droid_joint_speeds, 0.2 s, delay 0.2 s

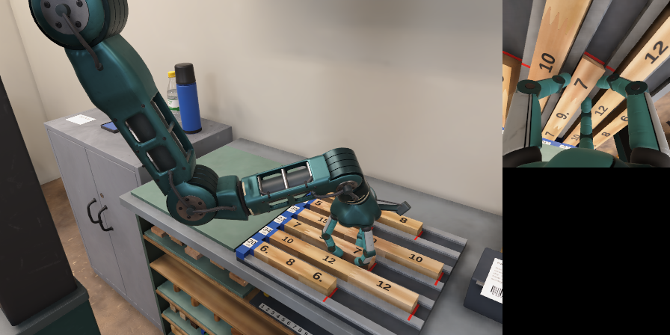R joints 48 15 91 29 -78 132, 408 -289 39, 0 -1 -100, -100 -1 0, 41, tips 0 -35 153, 22 13 150, -22 13 151. Torso joints 778. Base. Camera -180 -561 579, 64 61 -46, 67 -74 -5

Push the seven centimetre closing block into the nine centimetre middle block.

[0.00, 0.01, -0.01, 0.00, 0.00, 0.00, 0.71, 0.000, -0.014, 0.002, 0.007, 0.003, 0.002, -0.008, 0.003, 0.002, 0.000, 0.000, 0.000, 0.00]
